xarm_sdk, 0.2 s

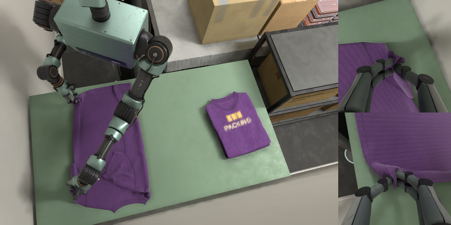R 242 -169 45, 7 39 -92, 88 40 24, 3, tips 0 -10 144, 12 10 145, -12 10 145. L 680 35 68, 33 -36 -87, -8 -93 35, 1, tips 0 9 144, 12 -10 146, -12 -9 145. Base. Camera 618 385 1364, -34 -3 -94, -30 95 8
right.set_servo_cartesian([242.3, -168.6, 45.5, 165.3, -18.3, 119.0])
right.set_gripper_position(19)
right.move_thumb(0.0, -10.0, 143.9)
right.move_index(11.5, 10.1, 145.4)
right.move_middle(-11.5, 9.8, 145.2)
left.set_servo_cartesian([679.6, 34.9, 68.5, 158.1, -20.0, 2.8])
left.set_gripper_position(8)
left.move_thumb(0.0, 8.8, 143.6)
left.move_index(11.5, -9.6, 145.7)
left.move_middle(-11.5, -9.1, 145.5)
base.move(0.0, 0.0, 0.0)

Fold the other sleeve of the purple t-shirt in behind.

right.set_servo_cartesian([238.6, -168.4, 45.7, 165.7, -18.7, 118.5])
right.set_gripper_position(2)
right.move_thumb(0.0, -8.2, 143.2)
right.move_index(11.5, 7.6, 144.4)
right.move_middle(-11.5, 7.9, 144.6)
left.set_servo_cartesian([679.8, 35.6, 69.4, 158.1, -20.0, 2.7])
left.set_gripper_position(1)
left.move_thumb(0.0, 7.2, 142.8)
left.move_index(11.5, -7.9, 145.1)
left.move_middle(-11.5, -6.8, 144.6)
base.move(-0.1, 0.2, 0.0)
